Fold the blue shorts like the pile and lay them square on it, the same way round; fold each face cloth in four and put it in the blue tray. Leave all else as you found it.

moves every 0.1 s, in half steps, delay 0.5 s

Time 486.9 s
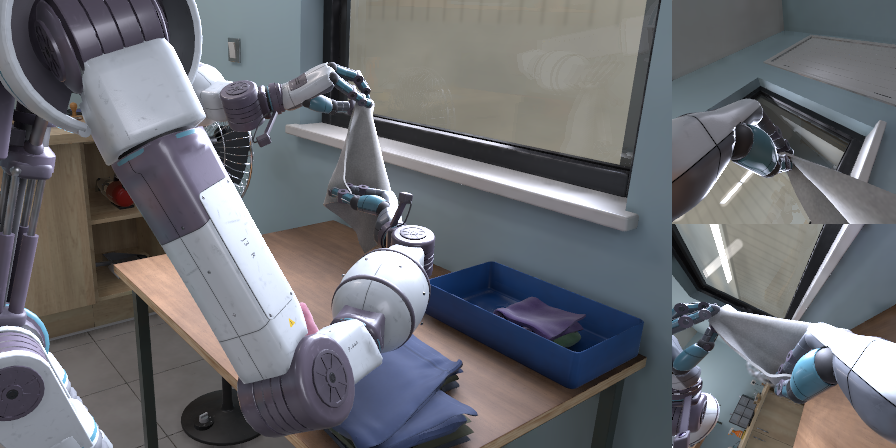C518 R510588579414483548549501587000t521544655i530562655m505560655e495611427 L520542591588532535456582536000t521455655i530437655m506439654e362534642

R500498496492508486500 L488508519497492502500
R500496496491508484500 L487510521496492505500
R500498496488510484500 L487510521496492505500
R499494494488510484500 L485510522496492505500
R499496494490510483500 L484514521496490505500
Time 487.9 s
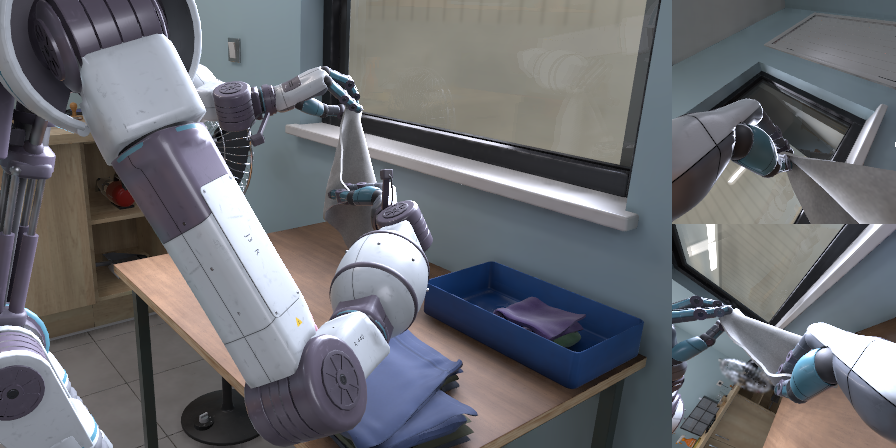C518 R510588578420509560560500580000t521544654i530562655m505560655e499608419 L514546600582539542448581526000t521455655i530437655m506439654e357532642

R497492499487512477500 L482518524494490506500
R498490501487512477500 L480518525494488506500
R498490501485512478500 L482520524496488505500
R498490501484514477500 L481520523493488504500
R497490502484514477500 L481520523493490504500
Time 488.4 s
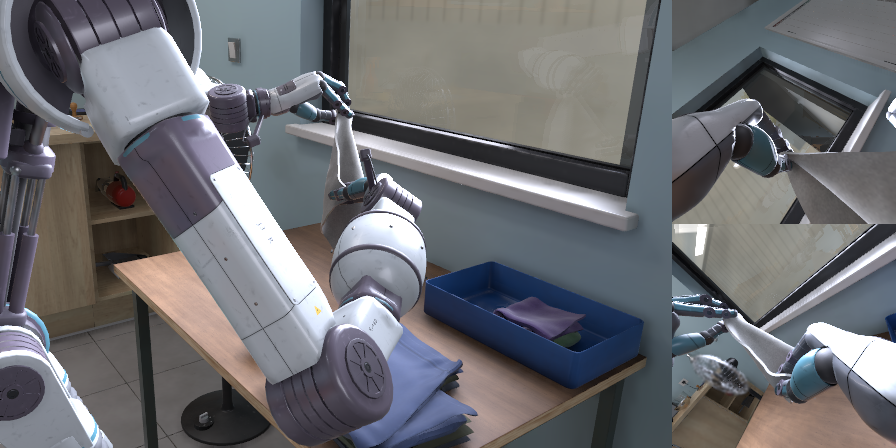C518 R510587577431530565568498573000t521544654i530562655m505561655e506602413 L509551606577543547443580518000t520455655i530437655m506439654e353531641

R495488503487512477500 L481522523494490506500
R495488503487512477500 L482524522494488506500
R496490505485514478500 L482522522496488505500
R497490506484514477500 L481522520496490505500
R495488507484512477500 L481522520494490506500
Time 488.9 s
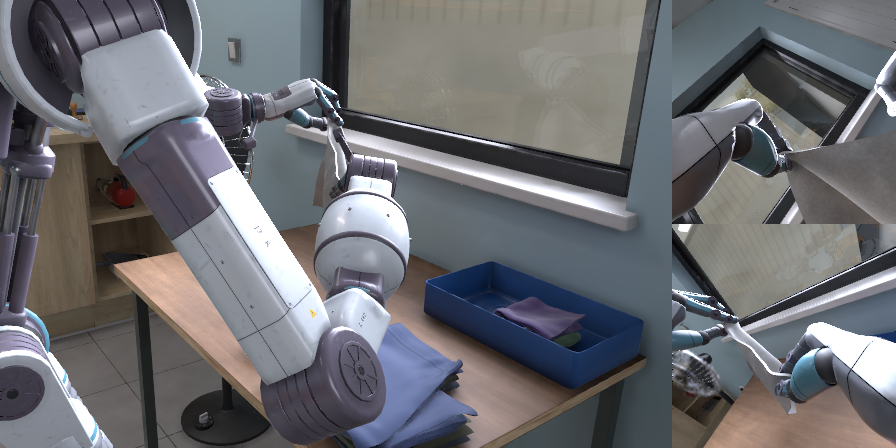C518 R510586577447551568575492565000t521544654i530562655m505561655e504604415 L504556613570549552439579507000t520455655i530437655m506439654e349531641

R495488507485512478500 L482524517494490506500
R495488507486512480500 L484524516496490505500
R495490507486512480500 L484524516496490505500
R494488510488512479500 L484522516496490505500
R494488510486510480500 L486520515495490503500
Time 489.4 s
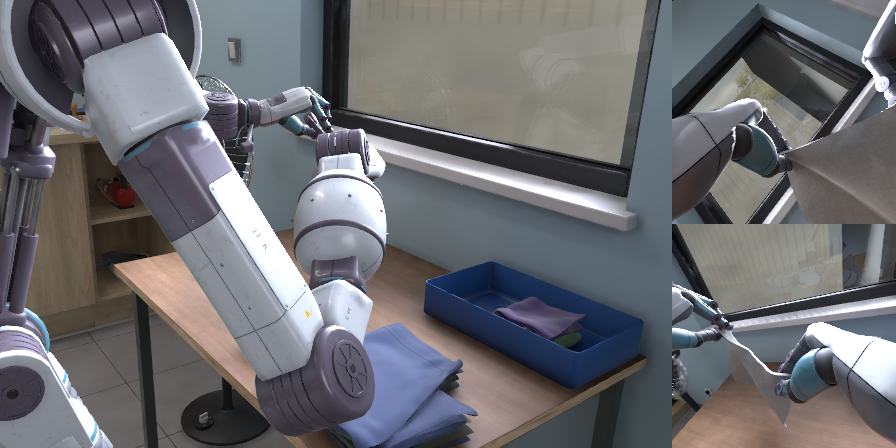C518 R510584578467568566580484557000t521544654i530562655m505561655e501607423 L499562619562555556435576498000t520455655i530437655m506439654e346531640

R494490510487510482500e511496544 L486520512493490504500e501496502
R494490510487510482500 L486520512496490505500
R494492510488510484500 L488520511496492505500
R497490511488510484500 L487520510496492505500
R497492511491508484500 L489518509496492505500
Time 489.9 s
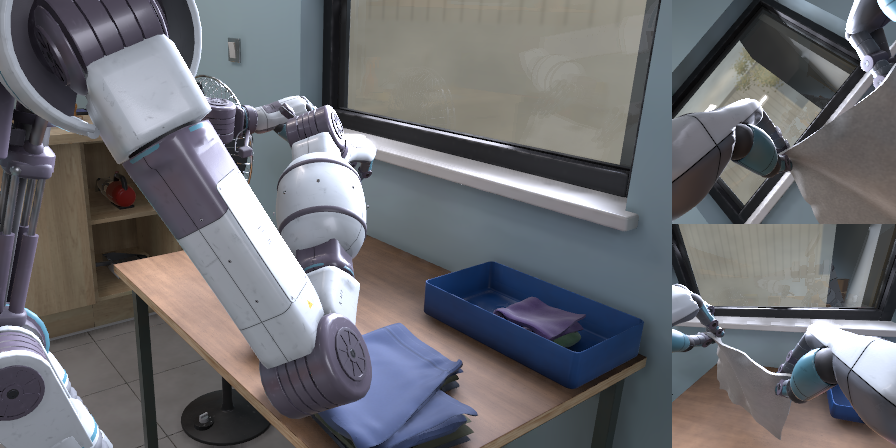C518 R510581580488579560583475550000t521544654i530562655m505561655e501609435 L494569623555560558433573489000t520455655i530437655m506439654e344531639

R494492510492508486500 L491516508497494502500
R496494509491508489500 L491516508497494502500
R496494509491506489500 L492514507498494504500
R497494506495504491500 L495510503
L497504502
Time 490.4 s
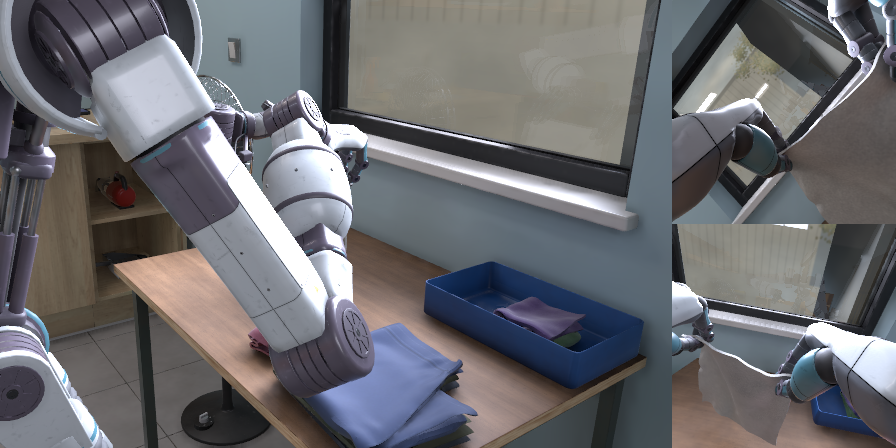C518 R510579582505586551583467546000t521544654i530562655m505561655e503608446 L490574626548564559432570480000t520455655i530437655m506439654e344531639

hold
hold
hold
hold
hold
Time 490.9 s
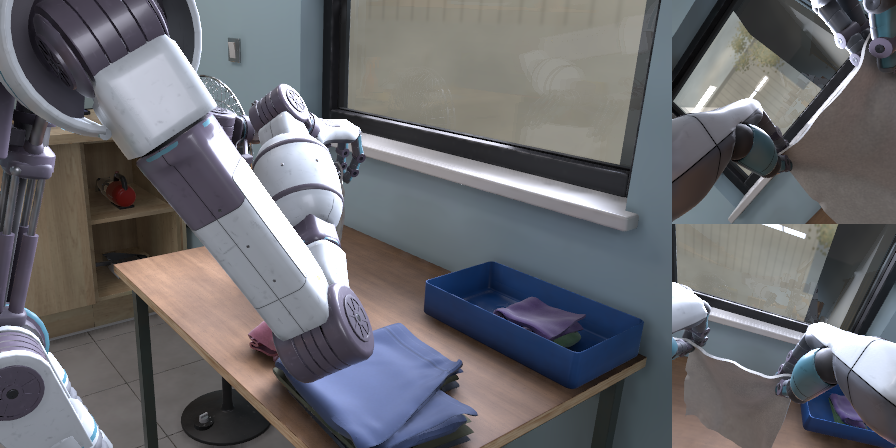C518 R509578584516587546582462543000t521544654i530562655m505561655e503607454 L488578628545566560431568476000t520455655i530437655m506439654e344532639

hold
hold
hold
hold
hold
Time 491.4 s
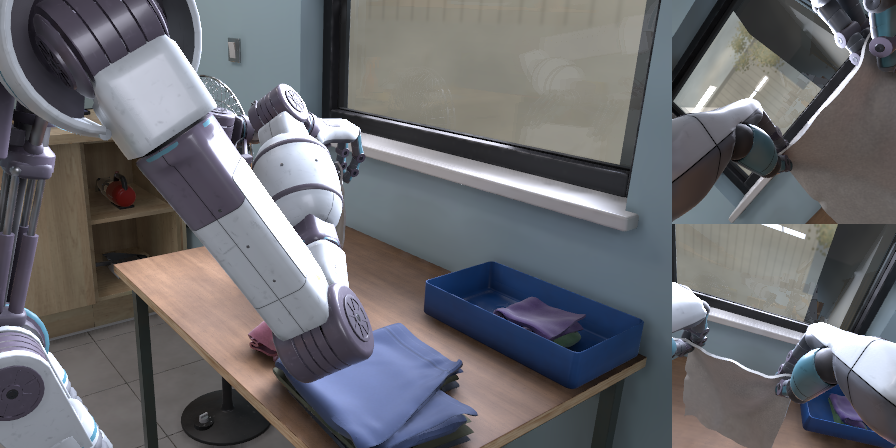C518 R509578584516587546582462543000t521544654i530562655m505561655e503607454 L488577628545566560431568476000t520455655i530437655m506439654e344532639

hold
hold
hold
hold
hold
